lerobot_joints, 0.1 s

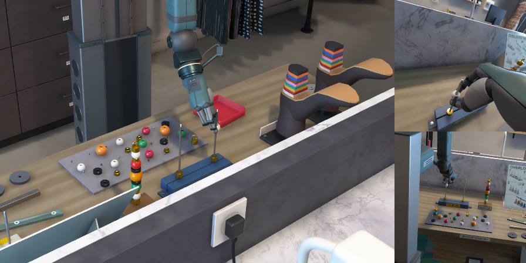R joints 6 74 99 -37 39, 627 -26 140, 25 35 -90, 81 -59 0, 6, tips 16 34 125, 15 64 126, 7 45 65. Torso joints 936. Base. Camera 1838 -828 1048, -72 44 -54, 50 86 4
{"j1.pos": 5.9, "j2.pos": 74.1, "j3.pos": 98.8, "j4.pos": -36.7, "j5.pos": 38.6, "grip.pos": 6, "thumb_x.pos": 16.0, "thumb_y.pos": 33.7, "thumb_z.pos": 124.8, "index_x.pos": 15.4, "index_y.pos": 64.2, "index_z.pos": 125.6, "middle_x.pos": 6.7, "middle_y.pos": 44.7, "middle_z.pos": 64.9, "t1.pos": 936.3, "forward.pos": 0.0, "left.pos": 0.0, "turn_left.pos": 0.0}

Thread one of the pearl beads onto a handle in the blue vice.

{"j1.pos": 6.0, "j2.pos": 81.6, "j3.pos": 92.2, "j4.pos": -37.7, "j5.pos": 38.6, "grip.pos": 0, "thumb_x.pos": 17.0, "thumb_y.pos": 42.2, "thumb_z.pos": 122.3, "index_x.pos": 16.4, "index_y.pos": 55.6, "index_z.pos": 123.1, "middle_x.pos": 6.6, "middle_y.pos": 44.7, "middle_z.pos": 64.6, "t1.pos": 936.4, "forward.pos": -0.1, "left.pos": 0.0, "turn_left.pos": 0.0}
